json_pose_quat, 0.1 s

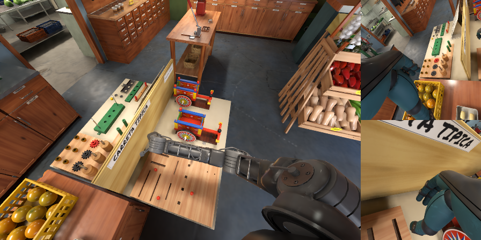R 570 -208 1040, 0 -1 -100, 92 -38 0, 42, tips 15 18 124, 24 75 126, 6 75 125, -10 40 66. L 420 401 1542, 0 0 -100, -88 47 0, 96, tips 15 12 123, 21 -106 124, 4 -106 125, -13 -107 122. Base. Head -48 55. Camera 209 -53 1806, 39 -43 -81, -74 -67 0
{"right": {"position": [0.570, -0.208, 1.040], "rotation": [0.002, 0.832, 0.555, -0.003], "gripper": 0.042, "thumb": [0.015, 0.018, 0.124], "index": [0.024, 0.075, 0.126], "middle": [0.006, 0.075, 0.125], "ring": [-0.010, 0.040, 0.066]}, "left": {"position": [0.420, 0.401, 1.542], "rotation": [0.001, 0.512, -0.859, 0.001], "gripper": 0.096, "thumb": [0.015, 0.012, 0.123], "index": [0.021, -0.106, 0.124], "middle": [0.004, -0.106, 0.125], "ring": [-0.013, -0.107, 0.122]}, "base": [0.000, 0.000, 0.000], "head": [-0.830, 0.952]}

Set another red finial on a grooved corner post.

{"right": {"position": [0.541, -0.169, 1.004], "rotation": [-0.002, 0.794, 0.608, 0.000], "middle": [0.006, 0.076, 0.126], "ring": [-0.010, 0.040, 0.065]}, "left": {"position": [0.420, 0.401, 1.541]}}
